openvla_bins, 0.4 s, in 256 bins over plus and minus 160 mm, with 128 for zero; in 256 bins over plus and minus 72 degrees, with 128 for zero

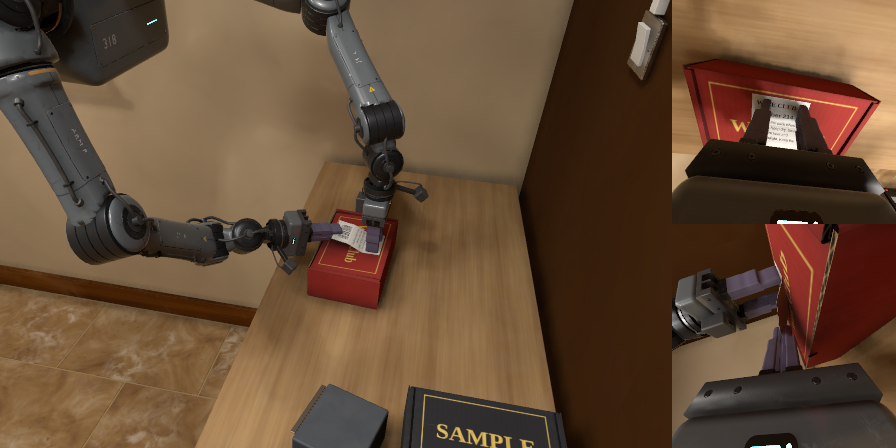R -1 15 1205, 92 -5 40, -21 78 59, 0. L 86 38 1195, -4 82 57, -25 54 -80, 36. Base. Camera 797, 4 -82 -57

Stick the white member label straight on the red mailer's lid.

129 128 128 128 128 128 33 128 128 128 128 128 128 99 128 128 128
